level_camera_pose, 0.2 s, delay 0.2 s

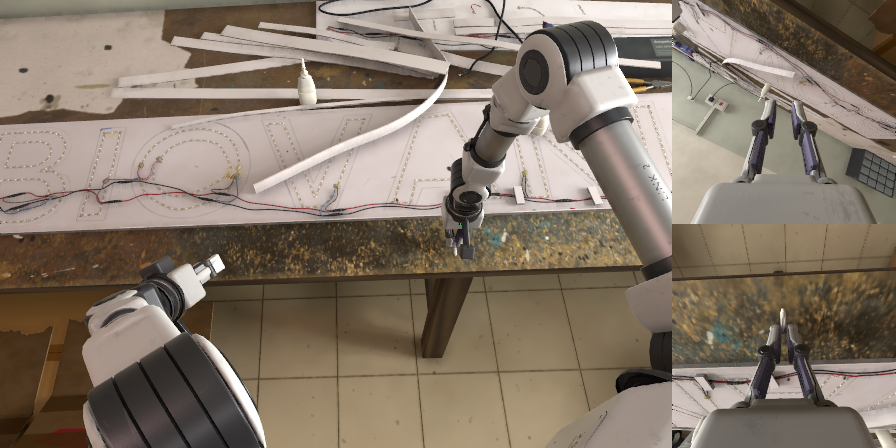R 192 1043 553, 0 100 0, -100 0 -1, 7. L -241 767 365, 19 72 67, -89 41 -19, 20. Camera 1067, -5 87 50, 100 5 0
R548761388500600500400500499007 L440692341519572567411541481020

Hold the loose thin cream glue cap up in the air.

R541748392493599487402496518000 L442694349522563575410543490020
